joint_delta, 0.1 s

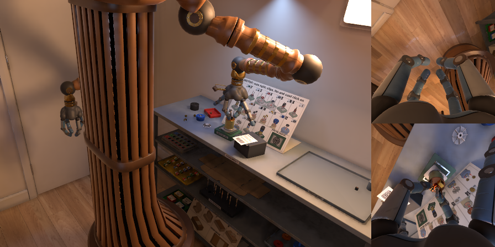R joints 49 71 -115 122 60 -80 86, 493 -139 924, 0 0 -100, 99 -10 0, 25, tips 0 -22 179, 145 0 159, 0 23 178, -145 0 158. L joints 44 43 127 102 -35 -76 20, -115 559 702, 0 0 -100, 99 17 0, 30, tips 0 25 179, 24 0 179, 0 -25 179, -25 0 179. Torso joints 485. Base. Camera -652 -1023 1589, 60 66 -45, 76 -65 5

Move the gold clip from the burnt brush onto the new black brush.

R501505508507507494501499t500501499i501500500m500500500r500500500 L500500500500500500500501t500500501i500500500m500500500r500500500 B500500500
